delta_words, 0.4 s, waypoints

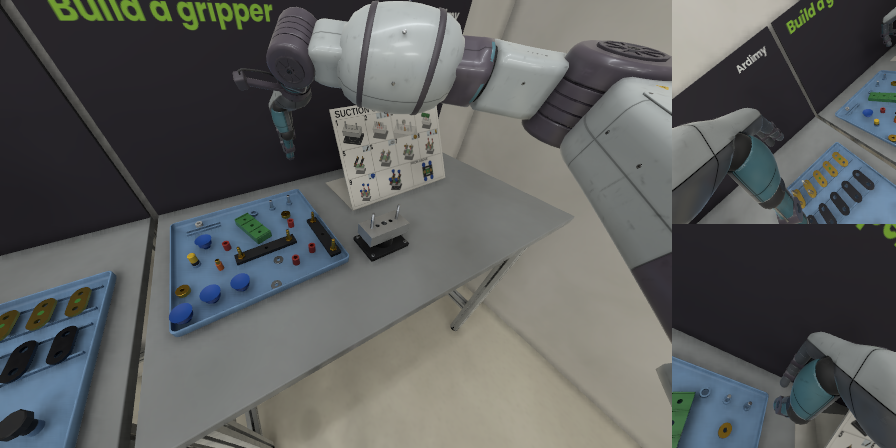R -129 250 582, -1 100 4, -34 -4 94, 8, tips 21 38 153, 23 78 155, 8 55 93. L -619 89 113, 0 100 0, 26 0 -97, 119, tips 21 14 152, 30 -130 154, 6 -130 154. Base. Head -15 42. Camera 446, 0 67 75, 100 0 0

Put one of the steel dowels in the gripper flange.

R left 20 down 120 away 13 tipaway 1 ccw 1 open 1t500500500i500500500m500500500 L right 0 tipaway 0 B500500500 E501500
